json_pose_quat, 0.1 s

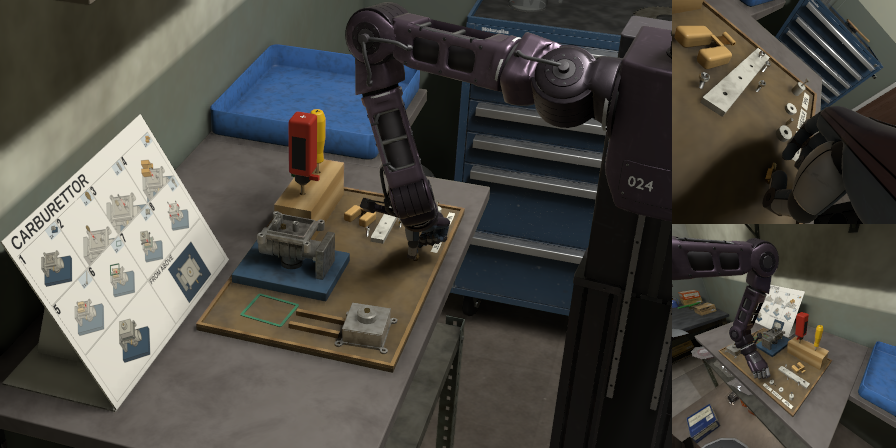R -26 -404 921, -2 -3 -100, -100 2 2, 6, tips 15 26 89, 15 53 91, 5 36 62, -8 34 55, -18 33 50. Base. Camera 1548 127 2002, -78 -34 -53, -41 91 1
{"arm": {"position": [-0.026, -0.404, 0.921], "rotation": [0.020, 0.699, -0.715, 0.004], "gripper": 0.006, "thumb": [0.015, 0.026, 0.089], "index": [0.015, 0.053, 0.091], "middle": [0.005, 0.036, 0.062], "ring": [-0.008, 0.034, 0.055], "little": [-0.018, 0.033, 0.050]}, "base": [0.000, 0.000, 0.000]}

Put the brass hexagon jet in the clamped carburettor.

{"arm": {"position": [-0.023, -0.404, 0.921], "rotation": [0.058, 0.637, -0.769, 0.007], "thumb": [0.015, 0.024, 0.090], "index": [0.015, 0.055, 0.091], "middle": [0.005, 0.036, 0.063], "ring": [-0.008, 0.034, 0.056], "little": [-0.018, 0.033, 0.051]}}
